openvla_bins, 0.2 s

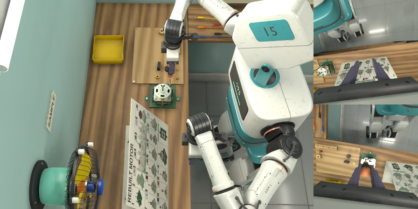R 64 -158 1611, 1 46 89, -2 89 -46, 31. L 128 179 1366, 0 46 89, -2 89 -46, 51. Base. Camera 1578, -1 -46 -89

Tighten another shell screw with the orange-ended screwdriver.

127 129 127 129 167 205 44 128 128 128 128 128 128 101 128 128 128
